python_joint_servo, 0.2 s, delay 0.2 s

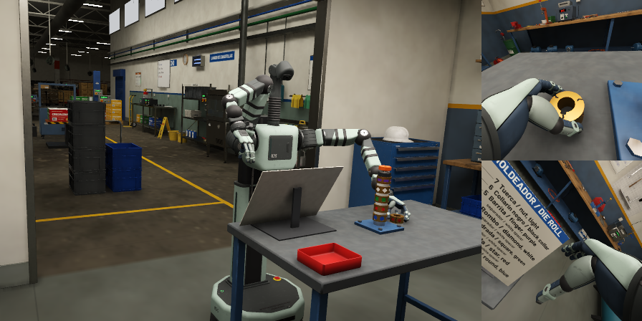R joints 161 -16 -66 129 -59 -17 -21, 385 -350 295, 0 0 -100, 100 0 0, 81, tips 13 -10 103, 18 89 104, 3 90 105, -11 90 102. L joints 110 62 26 96 -4 21 -12, 573 373 18, 42 -49 -76, -76 -65 0, 61, tips 13 -2 104, 20 -76 106, 5 -75 105, -9 -34 55. Torso joints 678. Base. Camera 1774 -1181 546, -85 50 -16, 49 87 5
right.servo_j([2.809, -0.281, -1.154, 2.252, -1.034, -0.298, -0.361])
right.gripper.move(0.081)
right.move_thumb(0.013, -0.010, 0.103)
right.move_index(0.018, 0.089, 0.104)
right.move_middle(0.003, 0.090, 0.105)
right.move_ring(-0.011, 0.090, 0.102)
left.servo_j([1.911, 1.084, 0.450, 1.681, -0.076, 0.372, -0.209])
left.gripper.move(0.061)
left.move_thumb(0.013, -0.002, 0.104)
left.move_index(0.020, -0.076, 0.106)
left.move_middle(0.005, -0.075, 0.105)
left.move_ring(-0.009, -0.034, 0.055)
torso.move(0.678)
base.move(0.000, 0.000, 0.000)

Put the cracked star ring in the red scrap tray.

left.servo_j([1.904, 1.078, 0.452, 1.677, -0.081, 0.376, -0.207])
left.gripper.move(0.040)
left.move_thumb(0.013, -0.006, 0.104)
left.move_index(0.020, -0.074, 0.105)
left.move_middle(0.005, -0.070, 0.105)
left.move_ring(-0.009, -0.033, 0.055)
